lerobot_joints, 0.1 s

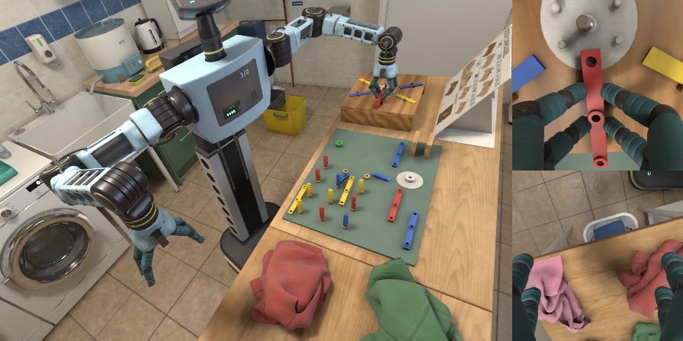R joints -49 85 66 114 -86 107 110, 361 -440 258, 0 0 -100, 0 100 0, 112, tips 19 -66 131, 19 66 131, -19 66 131, -19 -66 131. L joints 90 108 -101 100 -91 80 2, 298 577 110, -2 -1 -100, 98 19 -2, 9, tips 19 9 130, 19 -16 131, -19 -13 131, -19 13 130. Torso joints 727. Base. Camera 796 -450 776, -62 40 -68, 67 71 -19
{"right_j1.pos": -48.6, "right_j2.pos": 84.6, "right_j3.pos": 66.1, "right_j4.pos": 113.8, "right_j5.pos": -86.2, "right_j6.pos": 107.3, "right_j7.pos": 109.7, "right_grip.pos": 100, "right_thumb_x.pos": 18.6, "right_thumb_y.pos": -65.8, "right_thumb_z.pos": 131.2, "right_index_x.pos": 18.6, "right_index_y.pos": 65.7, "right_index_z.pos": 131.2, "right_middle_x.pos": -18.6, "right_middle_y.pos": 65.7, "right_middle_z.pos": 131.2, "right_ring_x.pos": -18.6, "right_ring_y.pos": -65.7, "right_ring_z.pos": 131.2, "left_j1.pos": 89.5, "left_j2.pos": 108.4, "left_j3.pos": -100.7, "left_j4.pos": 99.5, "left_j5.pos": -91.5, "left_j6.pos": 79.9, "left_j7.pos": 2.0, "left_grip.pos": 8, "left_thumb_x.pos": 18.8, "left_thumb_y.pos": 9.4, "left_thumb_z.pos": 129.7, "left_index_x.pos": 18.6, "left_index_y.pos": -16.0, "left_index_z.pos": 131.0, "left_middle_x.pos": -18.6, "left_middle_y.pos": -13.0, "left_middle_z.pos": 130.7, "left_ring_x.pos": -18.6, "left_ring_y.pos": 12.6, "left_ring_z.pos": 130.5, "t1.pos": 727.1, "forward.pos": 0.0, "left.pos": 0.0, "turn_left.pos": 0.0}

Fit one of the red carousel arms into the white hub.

{"right_j1.pos": -48.6, "right_j2.pos": 84.6, "right_j3.pos": 66.1, "right_j4.pos": 113.7, "right_j5.pos": -86.2, "right_j6.pos": 107.3, "right_j7.pos": 109.7, "right_grip.pos": 100, "right_thumb_x.pos": 18.6, "right_thumb_y.pos": -65.8, "right_thumb_z.pos": 131.2, "right_index_x.pos": 18.6, "right_index_y.pos": 65.7, "right_index_z.pos": 131.2, "right_middle_x.pos": -18.6, "right_middle_y.pos": 65.7, "right_middle_z.pos": 131.2, "right_ring_x.pos": -18.6, "right_ring_y.pos": -65.7, "right_ring_z.pos": 131.2, "left_j1.pos": 88.9, "left_j2.pos": 107.9, "left_j3.pos": -102.0, "left_j4.pos": 99.0, "left_j5.pos": -91.5, "left_j6.pos": 78.0, "left_j7.pos": 2.0, "left_grip.pos": 0, "left_thumb_x.pos": 18.9, "left_thumb_y.pos": -12.3, "left_thumb_z.pos": 118.0, "left_index_x.pos": 18.6, "left_index_y.pos": 21.3, "left_index_z.pos": 107.8, "left_middle_x.pos": -18.6, "left_middle_y.pos": 23.0, "left_middle_z.pos": 106.7, "left_ring_x.pos": -18.6, "left_ring_y.pos": -21.9, "left_ring_z.pos": 108.0, "t1.pos": 727.1, "forward.pos": 0.0, "left.pos": 0.0, "turn_left.pos": 0.0}
